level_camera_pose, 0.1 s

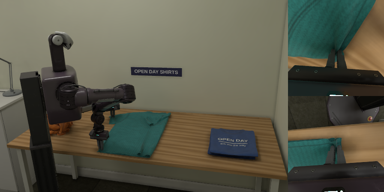R -318 924 1646, 0 100 1, -96 0 27, 6. L -295 921 2155, -9 95 29, -96 0 -28, 6. Base. Camera 938, -2 33 94, 100 5 0
R420731661500600501404500527006 L426730789491595529404500472006 B500500500

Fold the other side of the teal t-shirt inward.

R422732661500600500404500527007 L427731789491595529404500472007
